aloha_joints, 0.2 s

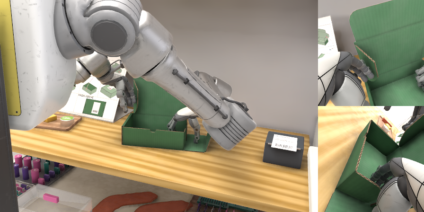R joints 25 42 -20 86 78 -71 -65, 632 -333 19, 15 0 -99, 20 98 3, 69, tips 12 8 134, 25 93 135, 7 93 135, -11 95 131. L joints 91 24 -115 104 25 -54 147, 612 -126 141, 4 -37 -93, -100 -4 -3, 74, tips 11 -5 134, 24 -94 136, 7 -96 135, -11 -97 132. Torso joints 832. Base. Camera -566 -444 540, 93 16 -31, 18 -98 3
[1.595, 0.414, -2.006, 1.815, 0.436, -0.935, 2.571, 0.71, 0.011, -0.005, 0.134, 0.024, -0.094, 0.136, 0.007, -0.096, 0.135, -0.011, -0.097, 0.132, 0.432, 0.741, -0.342, 1.507, 1.361, -1.245, -1.142, 0.67, 0.012, 0.008, 0.134, 0.025, 0.093, 0.135, 0.007, 0.093, 0.135, -0.011, 0.095, 0.131, 0.832, 0.000, 0.000, 0.000]

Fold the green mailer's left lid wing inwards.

[1.595, 0.357, -2.016, 1.744, 0.394, -0.942, 2.593, 0.71, 0.012, -0.005, 0.134, 0.026, -0.093, 0.136, 0.007, -0.095, 0.135, -0.011, -0.097, 0.132, 0.432, 0.734, -0.351, 1.492, 1.352, -1.239, -1.148, 0.65, 0.012, 0.009, 0.134, 0.025, 0.093, 0.136, 0.007, 0.094, 0.135, -0.011, 0.095, 0.131, 0.829, 0.000, 0.000, 0.000]
